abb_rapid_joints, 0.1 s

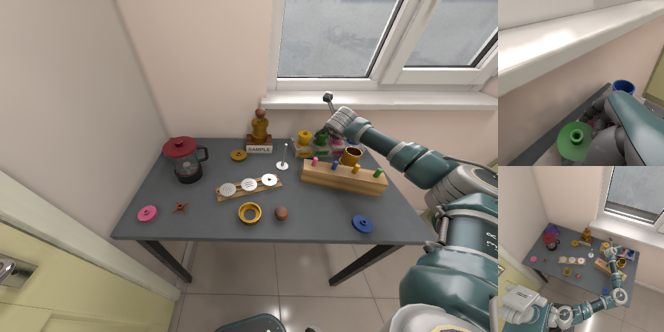R joints 76 66 -77 79 -140 61 -64, 681 -493 103, 59 12 -80, 22 -98 1, 36, tips 15 11 125, 15 81 126, 6 44 70, -10 41 62, -21 39 56. Torso joints 614. Base. Head -13 44. Camera 133 -23 519, 70 -16 -70, -22 -97 0
MoveAbsJ [76.0,65.6,-77.3,79.4,-140.2,61.1,-64.4], vmax, fine, tool0;
g_MoveTo 36.5;
Set_thumb [15.4,10.6,124.5];
Set_index [14.9,80.6,125.8];
Set_middle [6.3,43.6,70.2];
Set_ring [-9.6,41.1,62.3];
Set_little [-21.4,39.4,56.3];
Set_torso [613.6];
Set_base [0.0,0.0,0.0];
Set_head [-12.9,44.0];

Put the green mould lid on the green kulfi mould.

MoveAbsJ [76.1,65.6,-77.3,79.3,-140.2,61.2,-64.5], vmax, fine, tool0;
g_MoveTo 39.9;
Set_thumb [15.4,7.6,124.5];
Set_index [14.9,82.0,125.8];
Set_middle [6.3,43.7,70.4];
Set_ring [-9.6,41.2,62.0];
Set_little [-21.5,39.5,55.8];
